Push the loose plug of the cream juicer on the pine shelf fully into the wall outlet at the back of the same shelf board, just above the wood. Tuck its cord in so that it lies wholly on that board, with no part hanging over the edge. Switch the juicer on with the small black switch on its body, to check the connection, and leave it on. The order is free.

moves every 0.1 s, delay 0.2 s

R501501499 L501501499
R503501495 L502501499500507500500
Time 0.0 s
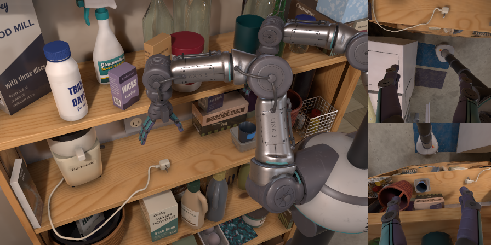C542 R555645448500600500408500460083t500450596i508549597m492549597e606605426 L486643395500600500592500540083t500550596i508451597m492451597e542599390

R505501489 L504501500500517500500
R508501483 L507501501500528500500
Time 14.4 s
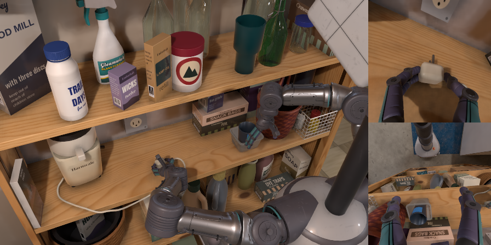C542 R560688436500600500408500460083t500450596i508549597m492549597e614642421 L479728445463549579581476554033t500525596i508482597m492480596e489682363

L498493502498501506500t500472489i500518493m500522492
L496482505497502512500t500462476i500528485m500532484
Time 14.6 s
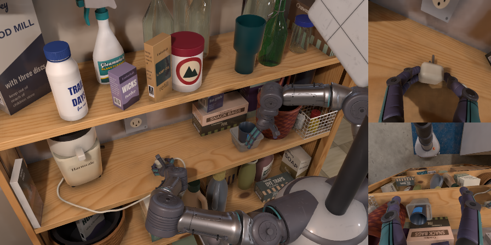C542 R560688436500600500408500460083t500450596i508549597m492549597e614642421 L479728445462549579581476554033t500525596i508482597m492480596e489682363

L494477510493503523500t500461474i500530484m500534482
L492477515488504535500i500531483
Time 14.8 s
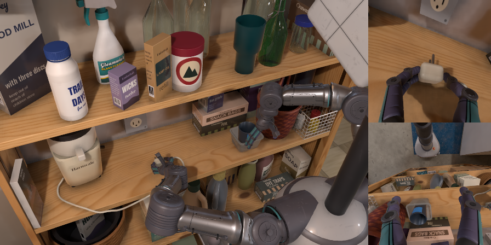C542 R560688436500600500408500460083t500450596i508549597m492549597e614642421 L478726446460549578583482553032t500524596i508482596m492480596e489681363

L490482518485504540500m500535481
L489488519483503541500
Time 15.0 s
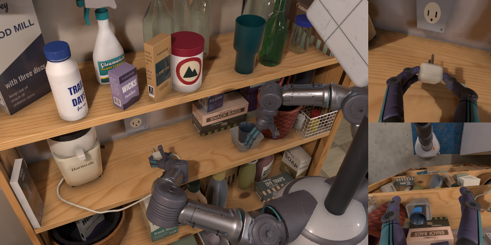C542 R559688436500600500408500460083t500450596i508549597m492549597e614642421 L477722448456546577585495552031t500523595i508482596m492479596e490676366

L488493519481501540500
L487495520479500539500
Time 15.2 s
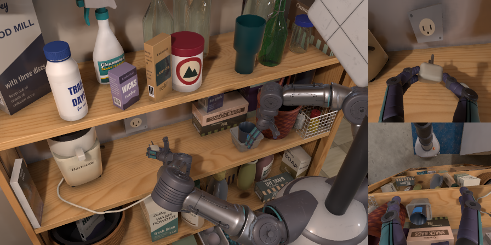C542 R560688436500600500408500460083t500450596i508549597m492549597e614642421 L473717453442538572581535547031t500523595i508482596m492479596e493671374

L487495521478499538500e526499541
L487495521478497536500e525507538
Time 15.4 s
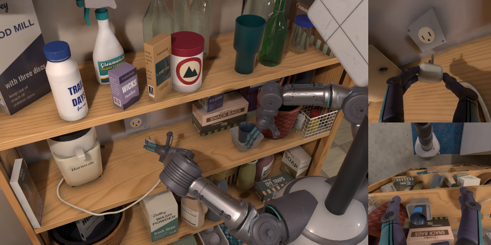C542 R560688436500600500408500460083t500450596i508549597m492549597e614642421 L470715457432530567566564538031t500523595i508482596m492480596e498668383

L487496520481496528500
L488496518486497519500
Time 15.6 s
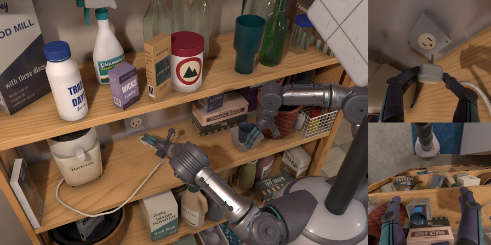C542 R560688436500600500408500460083t500450596i508549597m492549597e614642421 L468714461426523563550581529030t500523595i508482596m492480596e504667392

L492498511493499510500
L497500503498500504500
